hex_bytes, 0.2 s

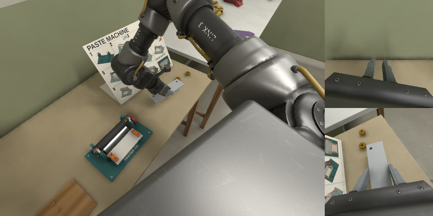R 24 524 489, 48 77 42, 65 0 -76, 53. L -675 402 132, -54 58 61, 75 0 66, 21. Base. Camera 1392, 0 81 58, 100 0 0

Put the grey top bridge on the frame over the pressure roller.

8897246658F480B6BA9AB800800800800800800CF6800800800
